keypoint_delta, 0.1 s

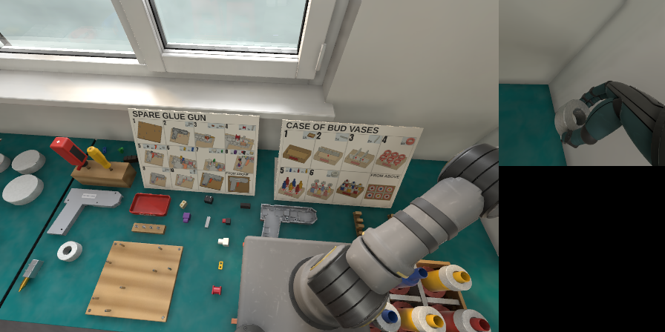R 718 527 338, 0 100 1, 85 0 53, 52, tips 13 6 105, 18 70 106, 3 71 105. Base. Head 4 57. Camera 770, 0 84 54, 100 0 0

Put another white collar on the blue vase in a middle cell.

R501493495513499506489499488t500507500i500496500m500497499
